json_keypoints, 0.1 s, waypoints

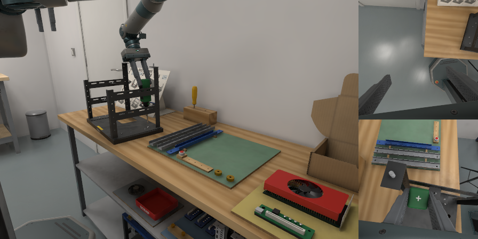R 518 -308 1046, -11 -43 -90, -97 25 -1, 42. L 473 400 1306, 0 0 -100, 0 -100 0, 128. Base. Camera -289 -1052 1219, 79 53 -31, 56 -83 0
{"right": {"points": [530.5, -256.1, 1153.2, 547.6, -315.8, 1046.0, 488.0, -300.2, 1045.5]}, "left": {"points": [472.9, 399.5, 1426.4, 472.6, 325.5, 1306.4, 472.5, 473.5, 1306.4]}, "base": [0.0, 0.0, 0.000]}

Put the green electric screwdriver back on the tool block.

{"right": {"points": [533.5, -241.6, 1168.5, 558.0, -295.2, 1060.8, 506.5, -292.9, 1060.3]}, "left": {"points": [472.5, 399.9, 1426.1, 472.4, 326.1, 1306.0, 472.3, 474.1, 1306.2]}, "base": [0.0, 0.3, 0.001]}
